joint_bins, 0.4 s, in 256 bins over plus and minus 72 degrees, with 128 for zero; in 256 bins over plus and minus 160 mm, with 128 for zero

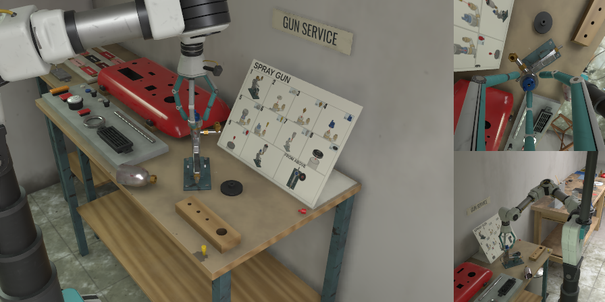R joints 103 33 -116 111 93 -68 -94, 540 -96 160, 0 0 -100, -98 18 0, 50, tips 0 -32 200, 27 16 199, -27 16 200. Torso joints 472. Base. Camera -129 -1076 814, 53 65 -54, 78 -63 0

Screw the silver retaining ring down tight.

128 128 128 128 128 128 128 56 128 135 128 123 124 128 132 126 128 128 128 128 128
